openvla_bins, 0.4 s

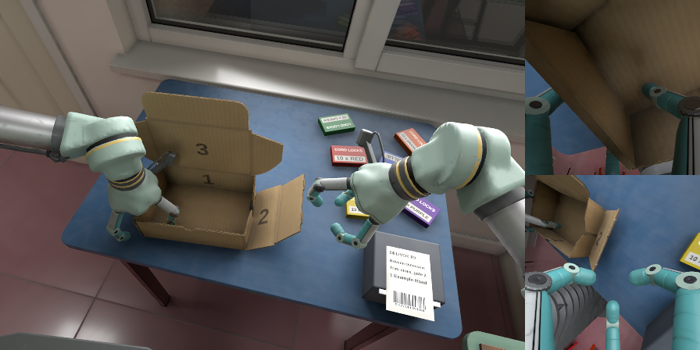R 117 65 569, -55 37 75, 80 50 34, 46, tips 0 -31 133, 27 16 133, -27 16 133. L -243 88 669, -9 56 82, 99 17 -1, 88, tips 0 51 146, 45 -26 147, -45 -26 146. Base. Camera 620, 2 -58 -81

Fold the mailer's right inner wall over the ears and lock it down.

133 130 129 132 120 122 82 128 128 128 128 128 128 128 128 128 128 128 128 128 128 128 167 128 128 128 128 128 128 128 128 128 128 128 128
